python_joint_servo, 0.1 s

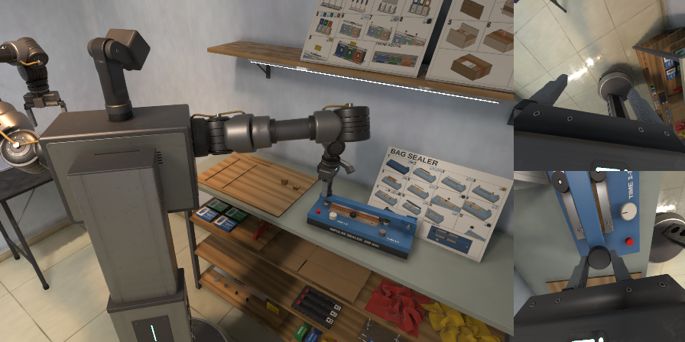R joints 65 112 -89 108 -66 2 -141, 179 -674 123, 1 0 -100, -74 67 0, 39. L joints 136 37 -135 93 -75 34 136, 533 380 358, 0 0 -100, 0 -100 0, 110. Torso joints 806. Base. Camera -823 -201 864, 84 -16 -52, -19 -98 -1
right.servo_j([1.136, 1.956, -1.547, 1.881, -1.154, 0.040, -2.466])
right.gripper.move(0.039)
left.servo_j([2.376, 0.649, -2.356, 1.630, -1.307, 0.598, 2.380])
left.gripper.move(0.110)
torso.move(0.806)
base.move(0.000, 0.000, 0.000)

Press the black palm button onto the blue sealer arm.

right.servo_j([1.134, 1.947, -1.568, 1.869, -1.131, 0.037, -2.472])
right.gripper.move(0.030)
left.servo_j([2.375, 0.645, -2.355, 1.629, -1.308, 0.599, 2.382])
